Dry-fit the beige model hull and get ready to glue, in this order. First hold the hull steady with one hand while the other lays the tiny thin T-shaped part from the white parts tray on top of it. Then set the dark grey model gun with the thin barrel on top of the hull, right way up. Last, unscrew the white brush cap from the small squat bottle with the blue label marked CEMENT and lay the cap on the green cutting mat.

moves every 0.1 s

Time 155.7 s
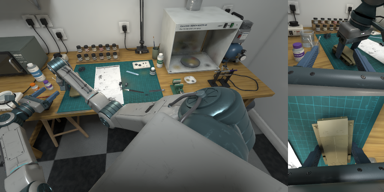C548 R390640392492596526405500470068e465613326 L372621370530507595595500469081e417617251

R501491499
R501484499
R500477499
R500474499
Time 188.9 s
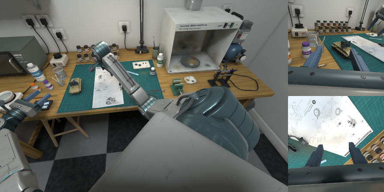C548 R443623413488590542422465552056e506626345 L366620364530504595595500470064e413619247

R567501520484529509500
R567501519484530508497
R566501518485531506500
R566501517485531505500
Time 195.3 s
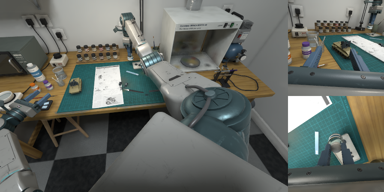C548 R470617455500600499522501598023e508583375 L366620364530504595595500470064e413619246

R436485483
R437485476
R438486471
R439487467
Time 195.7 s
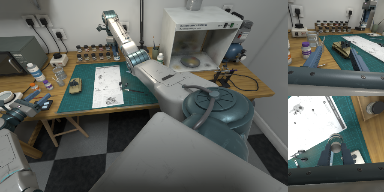C548 R447612447500600500522500598023e492578371 L366620364530504595595500470064e413619247

R441488463
R442488460
R443488458
R444488456500501500500
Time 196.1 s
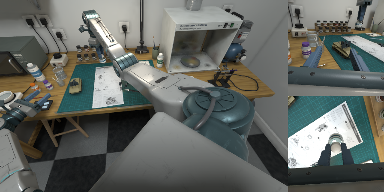C548 R426609434500600500522500598023e480578365 L366620364530504595595500470064e413619247

R445489454
R446490452
R447491451
R448492450
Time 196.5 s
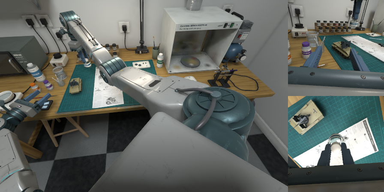C548 R406606417500600500523500597023e468578356 L366620364530504595595500470064e414619247

R449493450
R450495449
R451496448
R452499446
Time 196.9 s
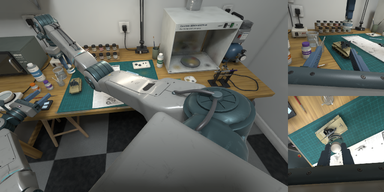C548 R390605401500600500523500597023e457576346 L366620364530504595595500470064e414619247

R455503446
R459507447
R465512451
R472515457
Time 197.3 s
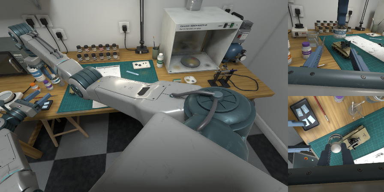C548 R373608381500600500523500597023e448575335 L367620364530504595595500470064e414619247

R481515468 L502498502
R489512478 L503498505
R496507488 L505498510
L506498514
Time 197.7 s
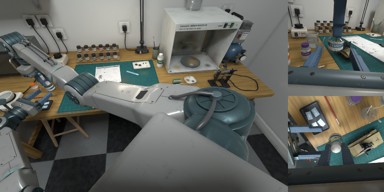C548 R369613373500600500523500597023e446577329 L367620367530504595595500470064e414618248

L507498518
L508498520
L507499518
L506498514
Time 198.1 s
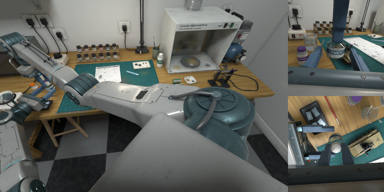C548 R369613373500600500523500597023e446578329 L369620374530503595595500470064e413613253

L505498509
L503497506500500500467
L502498503
R501498499
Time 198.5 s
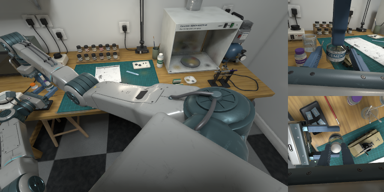C548 R369613373500600500523500597023e446578329 L370620376530504595595500470064e412610255

hold
hold
hold
hold
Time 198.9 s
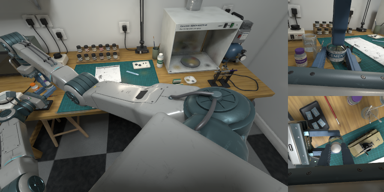C548 R369613373500600500523500597023e446577329 L370620376530504595595500470041e412610255

hold
R501498499500497501500
R501498499500492501500
R501498499500483500500
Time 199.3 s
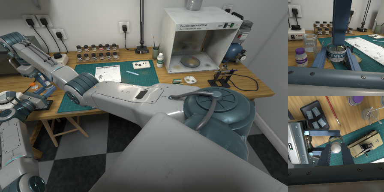C548 R369613373500600500518500598023e446577329 L370620376530504595596500470041e413611255

R501498499501474500500
R501498499501467501500
R501498499500464501500
R501498499500462501500
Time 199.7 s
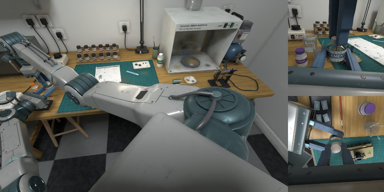C548 R369613373500600500478500598023e446578329 L370620376530504595595500470041e413611255

R501498499500460500500
R501498499501456501500
R501498499501451501500
R501498499500446501500
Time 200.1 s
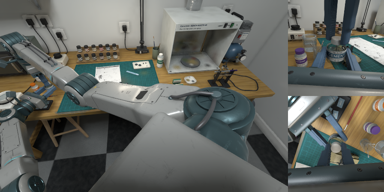C548 R369613373500600500429500571023e446578329 L370620376530504595595500470041e412610255

R501498499500442500500
R501498499500440500500
R501498499501439501500
R501498499500439501500
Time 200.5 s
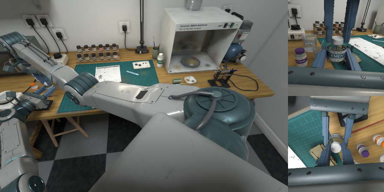C548 R369613373500600500400500504023e446577329 L370620376530504595595500470041e412610255

R501498499500439501500
R501498499500438501500
R501498499501438501500
R501498499501438501500
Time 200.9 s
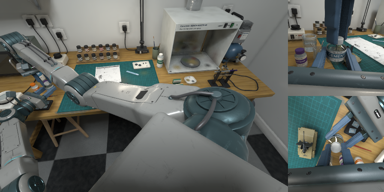C548 R369612373500600500425500434023e446577329 L370620376530504595595500470041e412610255

R501498499500439501500
R501498499500439500500
R501498499500439501500
R501498499501438501500
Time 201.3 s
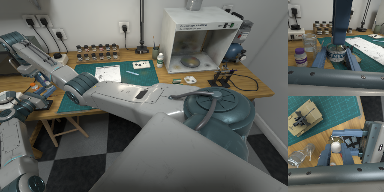C548 R369612373500600500492500400023e446577329 L370620376530504595595500470041e412610255

R501498499500438501500
R501498499500439501500
R501498499500439501500
R501498499501439501500
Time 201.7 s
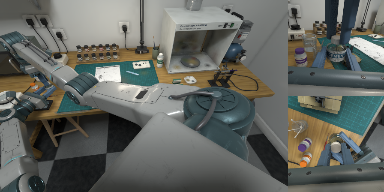C548 R369612373500600499563500422023e446577329 L370620376530504595595500470041e412610255

R501498499501438501500
R501498499501438500500
R501498499500439500500
R501498499500439501500
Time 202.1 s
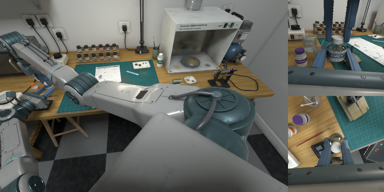C548 R369612374500600500599500487023e446577329 L370620376530504595595500470041e412610255

R501497499500441501500
R501497499500449501500
R501495499501460500500
R501494499501475500500
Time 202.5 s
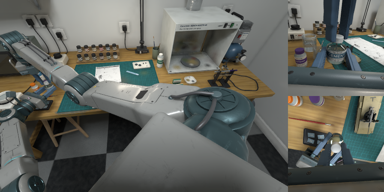C548 R369611374500600500589500546023e446577329 L370620376530504595595500470041e412610255

R501493498500487500500
R501494498500495500500
R501495499
hold
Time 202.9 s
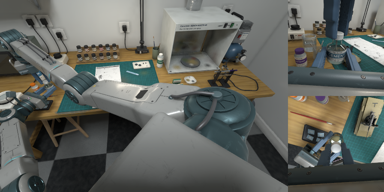C548 R369610373500600500585500552023e445576329 L370620376530504595595500470041e412610255

hold
hold
hold
hold
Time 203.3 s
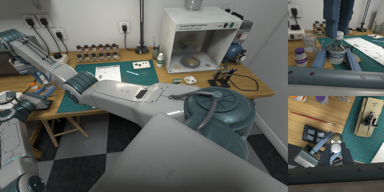C548 R369610374500600500585500552023e445576329 L370620376530504595595500470041e412610255

R503499499
hold
R503499499
hold
